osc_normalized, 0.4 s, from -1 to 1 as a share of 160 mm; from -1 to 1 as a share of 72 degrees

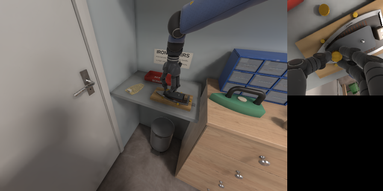R 702 31 929, 0 0 -100, -63 -77 0, 12, tips 0 -18 176, 15 18 178, -15 15 177. Base. Camera 138 23 1302, 75 23 -62, 28 -96 0

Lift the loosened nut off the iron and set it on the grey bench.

[-0.017, -0.001, 0.000, -0.001, 0.003, 0.616, 1.00, 0.000, 0.000, 0.000, 0.000, 0.000, 0.000, 0.000, 0.000, 0.000, 0.000, 0.000, 0.000]
